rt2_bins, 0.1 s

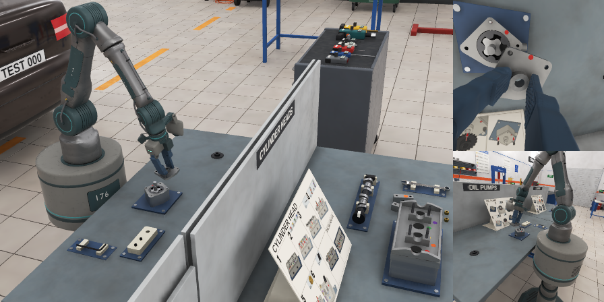R 376 165 133, -5 25 -97, -21 94 26, 26. Base. Camera 1767 -833 1076, -65 60 -46, 70 72 -4

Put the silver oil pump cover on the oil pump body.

0 126 118 128 127 128 113 255 128 128 128
